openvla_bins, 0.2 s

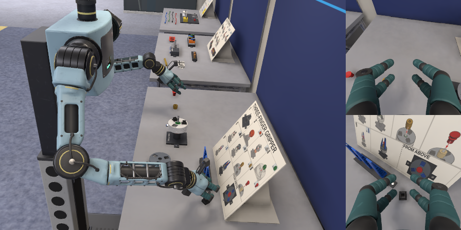R 132 261 1095, 58 36 73, 59 43 -68, 27, tips 19 -22 131, 19 22 131, -19 21 131, -19 -22 131. L 38 -144 1593, 69 55 46, 18 50 -85, 37, tips 19 27 131, 19 -27 131, -19 -27 131, -19 27 131. Base. Camera 837, 6 -86 -50

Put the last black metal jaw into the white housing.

127 136 133 128 128 128 63 128 128 128 128 128 128 128 128 128 128 128 128 128 128 128 128 128 128 85 128 128 128 128 128 128 128 128 128 128 128 128 128 128 128
